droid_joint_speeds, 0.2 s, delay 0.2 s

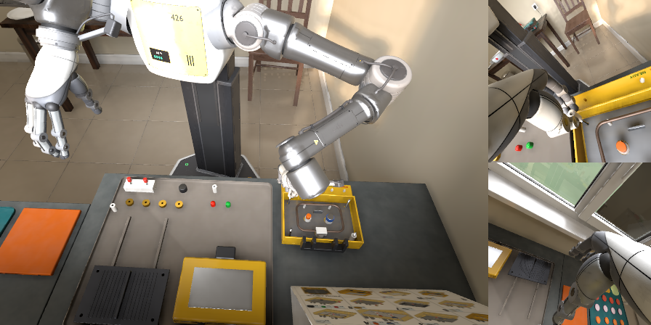R joints 106 40 -66 98 -104 94 -100, 561 38 442, 0 0 -100, 100 0 0, 104, tips 9 -10 133, 25 112 135, 7 113 135, -11 113 131. L joints 8 81 -22 122 108 -98 -113, 334 449 93, 0 1 -100, 88 48 0, 6, tips 16 -38 134, 26 -61 135, 7 -60 135, -11 -47 60. Torso joints 722. Base. Camera 857 467 836, -61 -20 -77, -30 95 0

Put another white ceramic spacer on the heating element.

[0.00, 0.00, 0.00, 0.00, 0.00, 0.00, 0.00, 0.00, 0.000, 0.000, 0.000, 0.000, 0.000, 0.000, 0.000, 0.000, 0.000, 0.000, 0.000, 0.000, 0.00, -0.02, -0.02, -0.02, -0.03, 0.01, -0.01, 1.00, 0.000, 0.000, 0.000, 0.000, 0.000, 0.000, 0.000, 0.000, 0.000, 0.000, 0.000, 0.000, 0.000, 0.000, 0.000, 0.00]
